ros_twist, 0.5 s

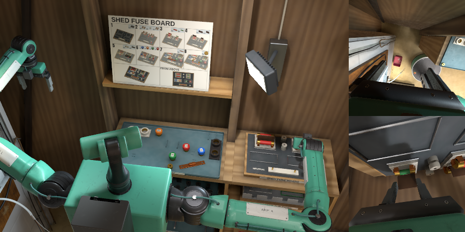R 583 -691 78, 77 -1 -63, 1 100 0, 49. L 499 476 342, 0 0 -100, 0 -100 0, 110. Base. Camera -673 -312 1387, 71 12 -69, 15 -99 -2

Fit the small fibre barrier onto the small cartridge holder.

right_twist: {linear: {x: 0.001, y: 0.001, z: -0.023}, angular: {x: 0.00, y: 0.00, z: 0.00}}
right_gripper: {position: 0.039}
left_twist: {linear: {x: 0.000, y: 0.000, z: 0.000}, angular: {x: 0.00, y: 0.00, z: 0.00}}
left_gripper: {position: 0.110}
cmd_vel: {linear: {x: 0.000, y: 0.000}, angular: {z: 0.000}}
